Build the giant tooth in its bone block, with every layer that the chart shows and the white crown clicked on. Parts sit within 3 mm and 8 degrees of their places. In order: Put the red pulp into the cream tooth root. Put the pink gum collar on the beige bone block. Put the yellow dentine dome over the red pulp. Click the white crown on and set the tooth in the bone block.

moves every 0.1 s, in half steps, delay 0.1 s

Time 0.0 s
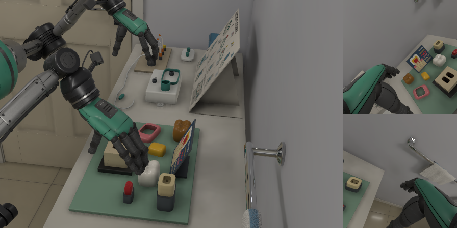C531 R478636431500600500594500465096t515488623i521606624m504606625r487607622l472604602e402619379 L477631546500600500406501534096t515512623i521394624m504394625r487393622l472396602e403640588

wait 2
Li501500500r500511501l500502501
Li502500500m501500500r500542494l502524507
Lm502500500r502564467l506554496
Li502500500r503552448l507562468
Lr502525456l504539454
Ll502512463
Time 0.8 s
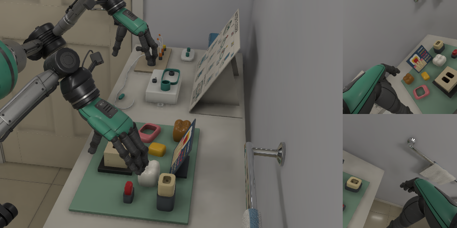C531 R478636431500600500594500465096t515488623i521606624m504606625r487607622l472604602e402619379 L477631546500600500406501534096t515512623i523395624m506394625r490460582l478458587e403640588

Lr500500495l500499483
Li500502501r500499495l501499494
R492500490 L500502486t500494501i500509501m500506500
R480500472 L499508466500498500500t500489501i500514501m500512500
R467500449 L501520438500494500500t500489501i500512500m500512500
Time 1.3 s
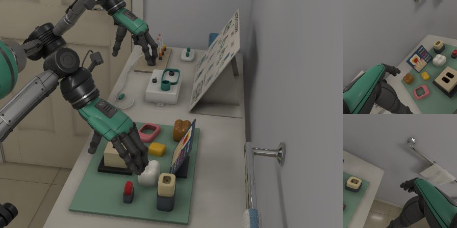C531 R477636430500600500594500465096t515488623i521606624m504606625r487607622l472604602e401620377 L477632544500600500406501534095t515509624i524401626m506397625r490460567l479461560e404639588

R453498430 L501536416500492500500t500487500i500510499m500512500
R445498420 L501546405500492500500t500487500i500511500m500512500
R445500420 L500552403500492500500t500487500i500512500m500512500
R451500429 L500554406500492500500t500487500i500513500m500512500
R460498442 L501556409500492500500t500489500i500511500m501512500
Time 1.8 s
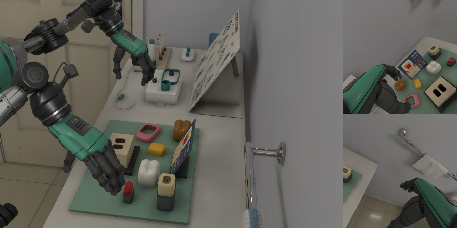C531 R465636412501600500594499465096t515488623i521606624m504606625r487607622l472604602e387623361 L478642522500600500404500528056t515489624i524420625m506417625r490460567l479461560e408632587

R470500458 L501556409498492499500t500490500i500505500m501510500
R482500473 L501558409497492501500t500498500i500503500m500505500
R490500486 L501560409499492502500t500498500m500503500
L502560410500492500500t500497499i500503499m500503499r500500499e556436453
L503560413498492499500t501484496i499509498m500508497r500500497l500500498e559442441
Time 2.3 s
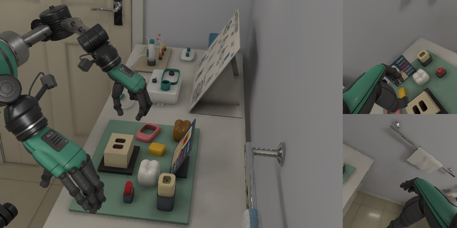C531 R459636404501600500594499465096t515488623i521606624m504606625r487607622l472604602e381624356 L479657499500600501402499521037t515480624i524428625m506428625r490460567l479461560e420616579

L503562413498492499500t500497500i500501500m500502500r500500499l500501500e562450433
L502562415498492499500t501489498i499505499m500505499r500500498l500500499e563456420
R500498500 L502564417498492499500t499507502i500495501m500495502r500500501l500500501e561466416
L503560427500492500500m500496501e555478419
L503554442500494500500i501495501
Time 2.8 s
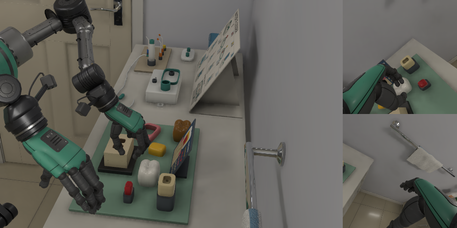C531 R459636403500600500594500465096t515488623i521606624m504606625r487607622l472604602e382624356 L480675475500600500401500514029t515474624i523430625m506430625r490460565l479461559e436606559

L500542461498496499500
L499530480
L500518493498498499500
hold
R500500500
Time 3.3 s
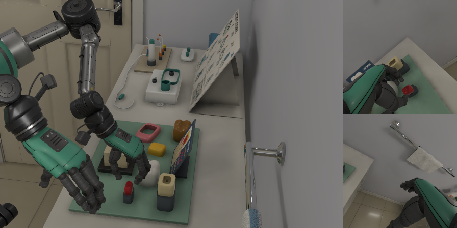C531 R459636404500600500594500465096t515488623i521606624m504606625r487607622l472604602e382624356 L481682469500600500401500511034t515477624i524429625m506429625r490460566l479461559e440606552

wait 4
L500498500
hold
L500498500
hold
hold
L501514498
L501528496503502499500t500498500i500502500m500503500
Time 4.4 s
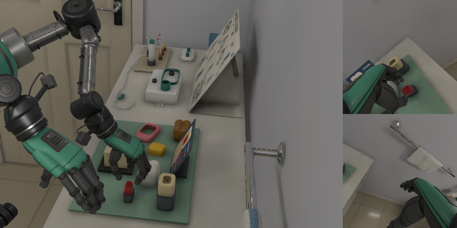C531 R459636404500600500594500465096t515488623i521606624m504606625r487607622l472604602e382624356 L481682469500600499401500511034t515477624i524429625m506429625r490460566l479461559e440607552

L501530496t501496500i500501500m500501500
L501520498500500500500t501492499i499503500m500503499r500500498l500500499
L502510501t500499500i499500500m500501500r500500501l501500500
Lt500495499i500503500m500503499r500500499
L499500502t500503500i501501500m500500501r500500501l500500501
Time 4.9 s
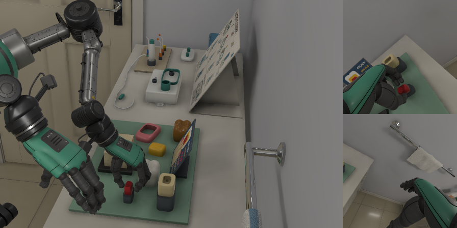C531 R459636404500600500594500465096t515488623i521606624m504606625r487607622l472604602e382624356 L481687469500600500401500512025t515471624i523432625m506432625r490460566l479461559e442608550

Lt500499500i501502500m500502500
Lt500495500i500506500m500507500
Lt500491501i500511500m500511500
Lt500498500i499502500m500502500l501500500
Lt501493498i499502499m500502499r500500498l501500498
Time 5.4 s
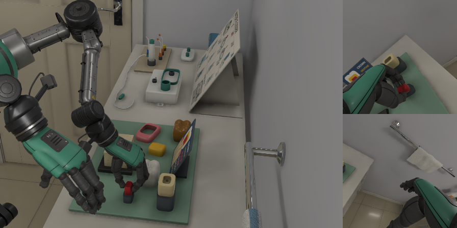C531 R459636404500600500594500465096t515488623i521606624m504606625r487607622l472604602e382624356 L481687469500600500401500512016t515469625i524438626m507438626r490460566l478461560e442608550

Lt501487495i499503498m499503497r500500497
Lm499505497l501500497
Lt501488496i499508498m499507497r500500497
Lr500500497l501500497
hold
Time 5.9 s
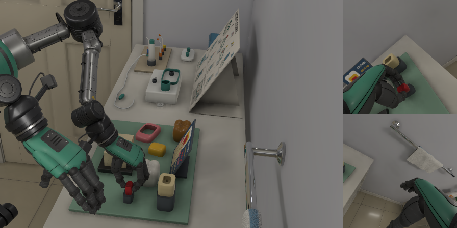C531 R459636404500600500594500465096t515488623i521606624m504606625r487607622l472604602e382624356 L481687469500600500401500512015t515467624i524437625m506438625r490460562l479461556e442608550

Li499507498r500500497l500500498
L500496500l500500498
L500482500
L501462498t500488497r500499498l500499498
L512442496
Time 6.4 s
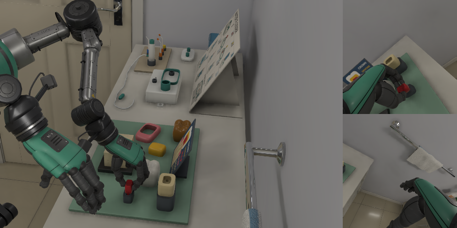C531 R459636404500600500594500465096t515488623i521606624m504606625r487607622l472604602e382624356 L481684469500600500401500512015t515467624i523437625m506438625r490460559l479460553e441607551

L527430496
L548426493m500506498r500499498l500499499
L563432492e499488490
L574442490
L577456489t501488496r499498499l500499499
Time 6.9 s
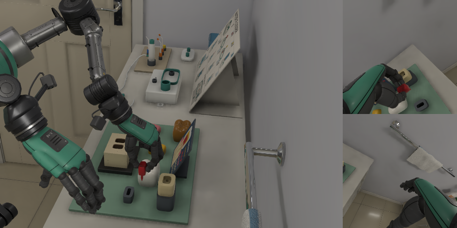C531 R459636404500600500594500465096t515488623i521606624m504606625r487607622l472604602e382624356 L494667467500600500401500512015t515467624i523437625m506438625r490459556l478459551e440602549

L569476491
L555496493
L534510496
L516514498
hold
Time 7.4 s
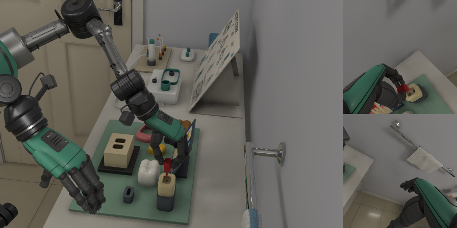C531 R459636403500600500594500465096t515488623i521606624m504606625r487607622l472604602e382624356 L506666466499600500401499512015t515467624i523437625m506438625r490457556l478458551e442603544

hold
L497500501
L499500502501500498500
hold
hold
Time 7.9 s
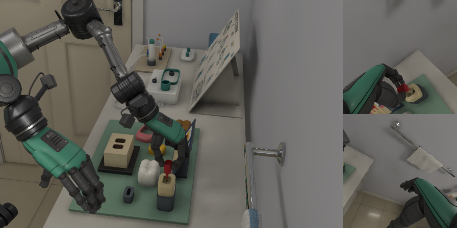C531 R459636404500600500594500465096t515488623i521606624m504606625r487607622l472604602e382624356 L506666466500600501401500512015t515467624i523437625m506438625r490457556l478458551e442603544

L498504499497502501500
L497508498496504502500
L496518499
L497524501
L499532502
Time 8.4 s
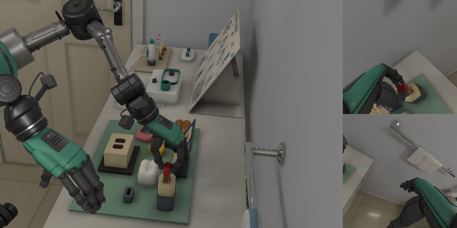C531 R459636404500600500594500465096t515488623i521606624m504606625r487607622l472604602e382624356 L505670466499600499401500514015t515467624i523437625m506438625r490457556l478458551e443604544

L500532500
L498526499
L498516499
hold
L500502500
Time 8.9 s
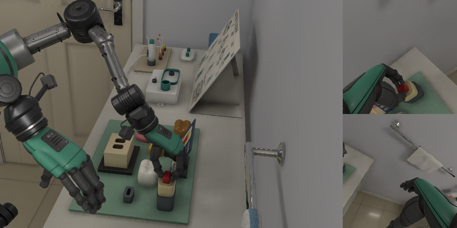C531 R459636404500600500594500465096t515488623i521606624m504606625r487607622l472604602e382624356 L505675466499600499401500513015t515467624i523437625m506438625r490457556l478458551e444606544

hold
hold
Lt501491497i499505498m500505498
Lt500497499i500502499m500502499
Lt500501500i500499500m500499500
Lt500501500i500498500m500498500
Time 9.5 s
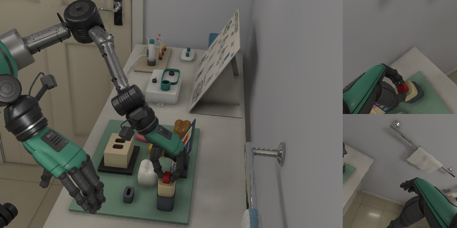C531 R459636404500600500594500465096t515488623i521606624m504606625r487607622l472604602e382624356 L505675466499600499401500513016t514468624i523437625m506437625r490457556l478458551e444606544

Lt500501500i500498500m500498500
Lt500502500i500498500m500498500
L499496502t500502500i500497500m500498500
L499476502500494500500t500509500i500492500m500492500r500501504l500502503
L498452506500488500500t501514500i500487500m500487500l500501503e494490506
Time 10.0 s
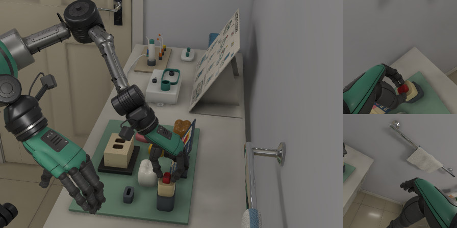C531 R459636403500600500594500465096t515488623i521606624m504606625r487607622l472604602e382624356 L505675466499600499401499513022t514471624i523433625m506434625r490457556l478458551e443605544

L495434526500478500500t501518500i500483500m500483500r500502507l501502506e486482517
L492434552500468500500t500519500i500482500m500482500l501500504
L488450576500462500500t500519500i500482500m500482500r500500504l500500503
L483474590502460501500t500519500i500482500m500482500r500500502l500500502
L481496596502462501500t500518499i500487500m500483500r500500502
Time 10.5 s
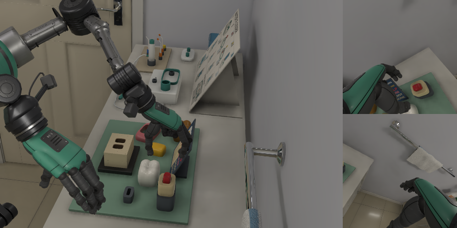C531 R459636404500600500594500465096t515488623i521606624m504606625r487607622l472604602e381624356 L503661480500600499401500485081t515501624i524404625m506405625r490459564l478460557e438601552

L483506597502462501500i500492500
L483516597502460501500i500495499m500494500r500500502l501500501
L481520596502460501500e475528551
L480526595502462501500l500501501
L483530594502462501500l500501501
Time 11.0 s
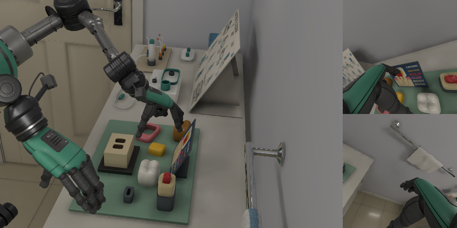C531 R459636403500600500594500465096t515488623i521606624m504606625r487607622l472604602e382624356 L498665504500600498412499453096t515512623i524394624m506394625r490459566l479460559e431607566

L484532593503460499500
L484536593503460499500
L483538590502462501500
L484542588502462501500
L484546585502462501500
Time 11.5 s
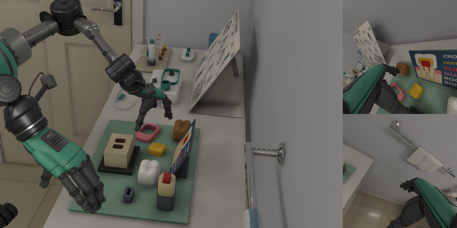C531 R459636403500600500594500465096t515488623i521606624m504606625r487607622l472604602e382624356 L493673525500600499431499428096t515512623i524394624m506394625r490459566l478461560e423616576

L484548581502462501500
L486548570502466501500
L491546557503470499500
L493536536503478499500
L496524517502488501500
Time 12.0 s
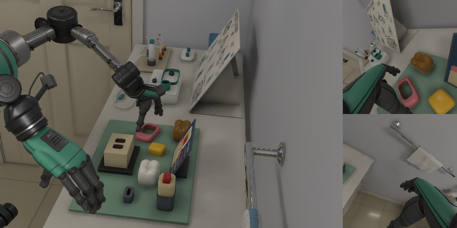C531 R459636404500600500594500465096t515488623i521606624m504606625r487607622l472604602e382624356 L490685543500600500455500410096t515512623i524394624m506394625r490459566l478461560e419623581

L498512506500494500500
hold
hold
hold
L500512500
L502524501
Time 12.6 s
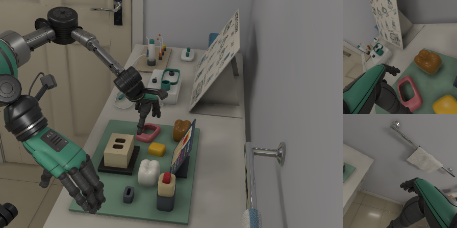C531 R459636404500600500594500465096t515488623i521606624m504606625r487607622l472604602e382624356 L490688545500600500459500409096t515512623i524394624m506394625r490459566l478461560e419623580

L502534501
L500534500
L500526500
L499516502
L500506500
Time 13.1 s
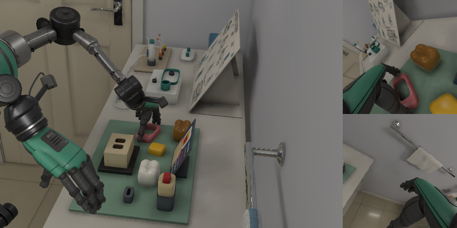C531 R459636404500600500594500465096t515488623i521606624m504606625r487607622l472604602e382624356 L490696545500600500459500409096t515512623i524394624m506394625r490459566l478461560e421623579

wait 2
Lt500493501i500503501m500503500
Lt500491501i500508501m500509500
Lt500491501i500511501m500512500
Lt500497501i500502501m500501501
Lt501488503i500502502m500501501r500500499l501500499
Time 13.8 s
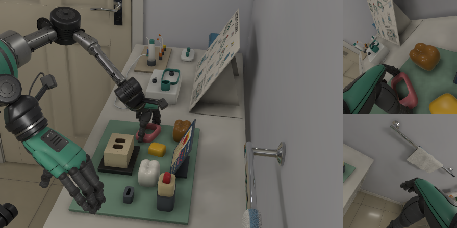C531 R459636404500600500594500465096t515488623i521606624m504606625r487607622l472604602e382624356 L490696545500600500459500409093t515507624i524399625m506399625r490459566l478461560e421623579

Lt501479503i499507502m500504501r500500497l501500497
Lt501474502i499512503m500509501
Li499513503r500500497l501500497
Lm500510501r500500497l501500497
Lt500478501i499514503
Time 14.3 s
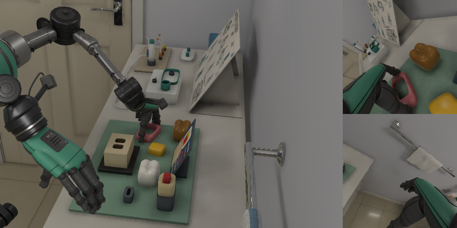C531 R459636403500600500594500465096t515488623i521606624m504606625r487607622l472604602e382624356 L490696545500600500459500409091t515503625i524397625m506397626r490460563l479461556e421623579

Lr500500497l500500498
L500498500r500500497l500500498
L498480499502498501500
L498456496500494500500r500499497l500499498e498502503
L492430483500490500500
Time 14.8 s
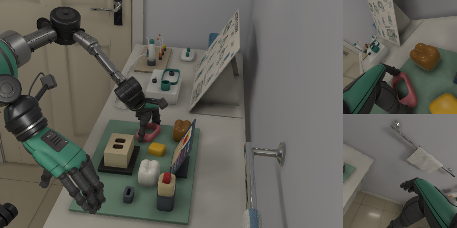C531 R459636404500600500594500465096t515488623i521606624m504606625r487607622l472604602e382624356 L490693545500600501460501408091t515504625i524398626m506398626r490460559l479461553e421623579

L481416471500486500500
L471418449500484500500
L462434434500482500500t501477502r500499499l500499499
L457456421502484501500
L453472416502484501500e537438445
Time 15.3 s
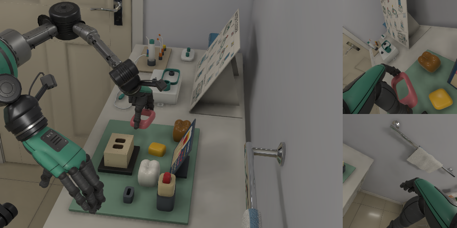C531 R459636404500600500594500465096t515488623i521606624m504606625r487607622l472604602e382624356 L483674531501600500474500404091t514504625i524398626m506398626r490458557l478459551e426614574

L450490413502484501500r499499499l500499500e536426432
L450500416500484500500e529416421
L457510431499484502500e522428424
L466516446499488502500e518452437
L479520467499492502500
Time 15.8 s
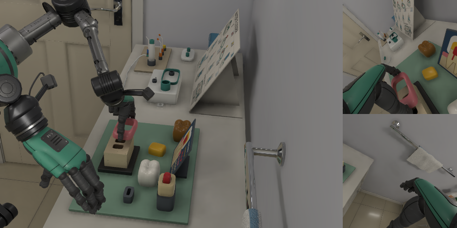C531 R459636403500600500594500465096t515488623i521606624m504606625r487607622l472604602e382624356 L472675512501600501486501401091t514504625i524398626m506398626r489458556l478458551e433597556

L488516482
L494510494500496500500
L498502499500498500500
hold
hold
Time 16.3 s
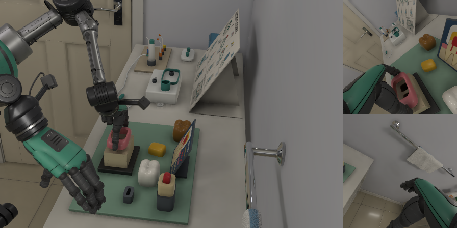C531 R459636404500600500594500465096t515488623i521606624m504606625r487607622l472604602e382624356 L470677509500600501489501401091t514504625i524398626m506398626r489458556l478458551e435597553

L499502494498500499500
L498506492498500496500
L499510494
L499512497499500497500
L500510500t502477501
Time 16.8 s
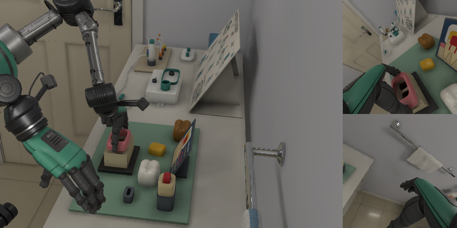C531 R459636403500600500594500465096t515488623i521606624m504606625r487607622l472604602e382624356 L470679508502600500488500401091t514504625i524398626m506398626r489458556l478458551e435597552

L499506502
L499502502
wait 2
Lt501489502i499507502m500505501
Lt500500501i500501500m500501500
L500500500t500501500i500499500m500499500
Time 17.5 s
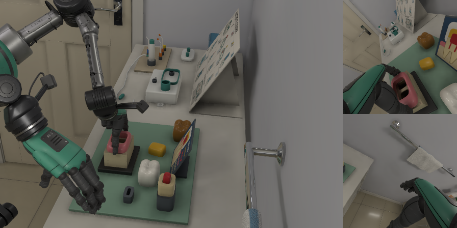C531 R459636404500600500594500465096t515488623i521606624m504606625r487607622l472604602e382624356 L470680508503600500489500401093t515506625i523398626m506398626r489458556l478458551e435597552

Lt500501500i500498499m500498500
Li500496499m500497500
Lt500501500i500497499
Lm500500499
Lm500501500
L500488500t500502499m500499500r500501501l500501501
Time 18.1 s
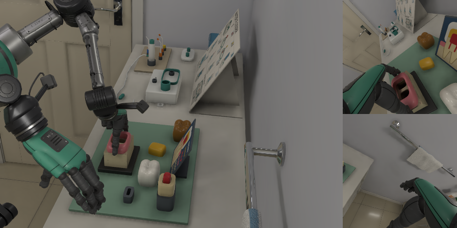C531 R459636404500600500594500465096t515488623i521606624m504606625r487607622l472604602e382624356 L470680508503600500489500401096t515509624i523396625m506396625r489458556l478458551e435597552

L500468500t500503499m500498500r500502503l500500503
L517454507500504500500t500494500i500505500m500505499r501502510l501503509
L549456521500512500500t500487501i500511501m500511500
L575476531501518503500t500485501i500510500m500511500r500500506
L588502537501518503500t500488500m500512500
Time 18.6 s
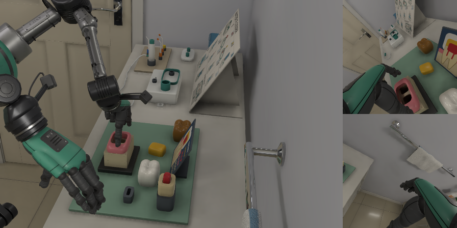C531 R459636403500600500594500465096t515488623i521606624m504606625r487607622l472604602e381624356 L477672511502600500483500401082t515501625i523405627m506403625r490460565l479461559e433596555

L586526536501518503500t500490500i500506499m500512500
L580544535500518500500t500494500i500510500m500511500
L563554528500518500500t500496500m500505500
L542556521500514500500i500503500m500503500
L522548510501510498500
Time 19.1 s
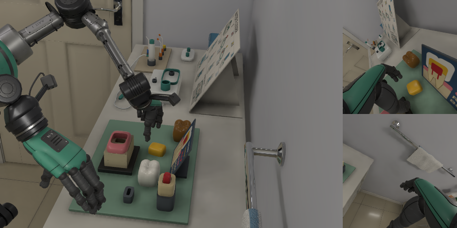C531 R459636404500600500594500465096t515488623i521606624m504606625r487607622l472604602e381624356 L496680520499600500468500405057t515489625i523417626m506417625r490460566l479461560e436601555

L509536504501508498500t500492499i500502499m500505499r500500499l500499498
L504520501t500498500i500501500m500502500r501500500l500500499
L500508500t500490499i500506499m500505499r500500498l500500498
L500502500498500499500t500504500i501500500m500498500r500500501l500500501
Lm500497500
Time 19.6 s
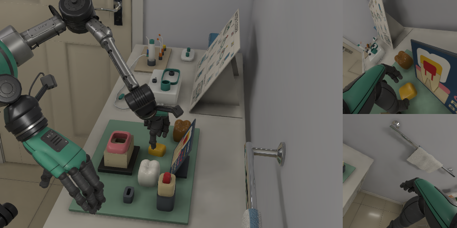C531 R459636403500600500594500465096t515488623i521606624m504606625r487607622l472604602e381624356 L498687521500600500464500407047t515482624i523420625m506422625r490460565l478461558e437603554

hold
Li500499500
L497508501
L497528501
L497538501t500498500i500501500
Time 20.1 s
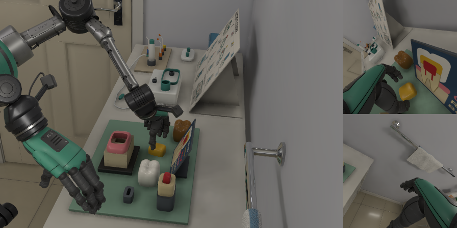C531 R459636404500600500594500465096t515488623i521606624m504606625r487607622l472604602e382624356 L498689521500600500464500407055t515488624i524418625m506418625r490460566l478461560e438604554

L499534502t500492500i499504500m500503500r500500499l501500499
L499522502t500497500i500502500m500502500r500500499l501500500
Lt500495500i500503500m500503500
L500502500t500502500i500501500r500500501
hold
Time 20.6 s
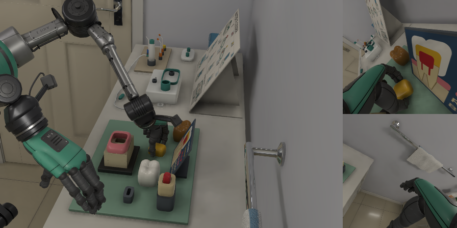C531 R459636404500600500594500465096t515488623i521606624m504606625r487607622l472604602e382624356 L498695521500600500464500407047t515484624i524422625m506421625r490460566l479461560e439605553

Lt500496500i500505500m500505500
Lt500489500i500510500m500510500
Lt500489500i500511500m500511500
Lt500496500i500501500m500501500r500500499l500500499
Lt501489497i499503498m500503498r500500497l500500498
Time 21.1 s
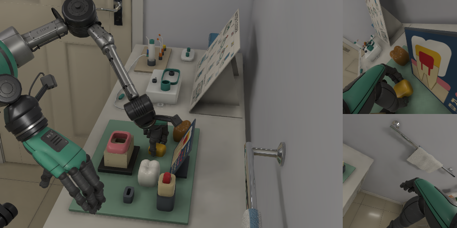C531 R459636404500600500594500465096t515488623i521606624m504606625r487607622l472604602e382624356 L498695521500600500464500407037t515480625i524428626m506427626r490460566l479461559e439605553

Lt502480495i499506498m500506497l500500497
Lt502481495i499509498m500508497r500500497
Lt501480495i499512498m500511497r500500497l501500497
Lt501481495r500500497
Lr500500497l501499498
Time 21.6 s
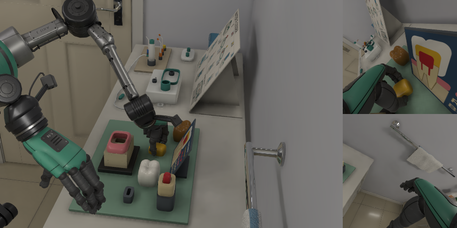C531 R459636404500600500594500465096t515488623i521606624m504606625r487607622l472604602e382624356 L498695521500600500464500407035t515477624i524428625m507427625r490460562l479461555e439605553

Lr500500497l500500498
L501488496502504501500
L501472488502512501500r500499497l500500498
L503458478500524500500
L503456466500532500500
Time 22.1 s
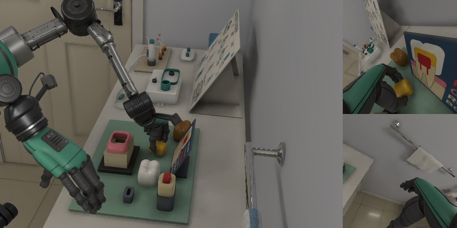C531 R459636403500600500594500465096t515488623i521606624m504606625r487607622l472604602e382624356 L498689518500600500454500411035t515477624i524428625m507428625r490459557l479460552e438603553

L506458456500536500500r499499499l500499499
L506462448500538500500
L506464448500538500500
L507466447498536499500r500499499l500499499
L505468446497536501500
